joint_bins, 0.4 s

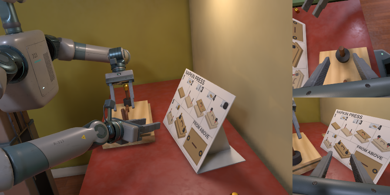R joints 39 76 -67 129 33 -7 33, 542 -222 172, 61 72 -33, 76 -66 -2, 55. L joints 65 37 -74 133 72 -69 5, 433 -10 162, 3 -58 -82, -100 -5 0, 71. Torso joints 751. Base. Camera 557 -965 565, -2 93 -36, 99 -3 -14

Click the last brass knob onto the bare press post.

143 131 131 123 152 86 140 111 125 137 131 131 131 135 121 148 128 128 128 128
